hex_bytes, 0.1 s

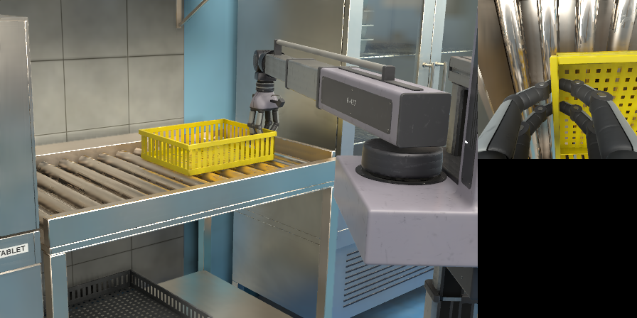R 89 441 2076, 0 100 0, -77 0 -64, 0, tips 18 -6 146, 18 8 146, -18 8 146, -18 -6 146. Camera 573, 1 24 97, 100 -2 0

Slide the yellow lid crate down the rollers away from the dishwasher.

800800800800800800FFF800800800800800800800800800800800800
